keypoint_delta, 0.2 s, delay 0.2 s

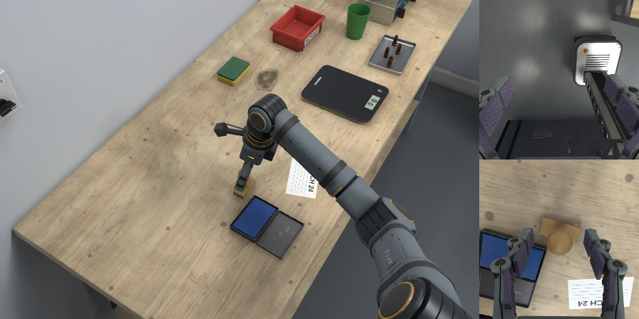R 7 944 730, -21 98 5, 30 1 95, 64. L -335 768 -44, 0 100 0, 54 0 84, 106. Camera 1908, 0 77 64, 100 1 0

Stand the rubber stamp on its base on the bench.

R500501500511500538487499462 L500500500
